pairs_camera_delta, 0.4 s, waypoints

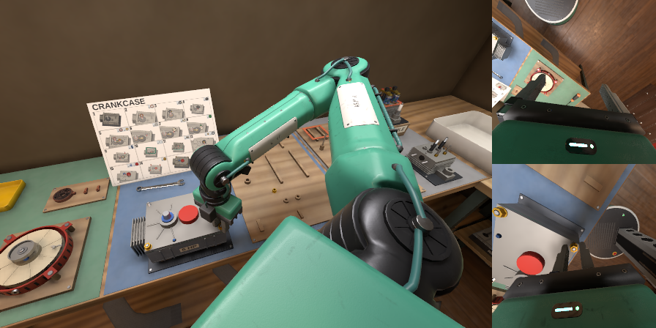R -67 160 566, 0 74 68, 83 37 -41, 22. L -518 157 77, 0 74 67, -66 51 -56, 110. Base. Head -49 42. Camera 597, 0 -74 -68

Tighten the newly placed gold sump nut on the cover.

R: position x=+1 y=+0 z=+0 rotation rx=+0.0 ry=-35.5 rz=-32.6 | L: position x=+0 y=+0 z=+0 | base forward=+0 left=+0 turn_left=+0.0 | head pan=+0.2 tilt=+0.0
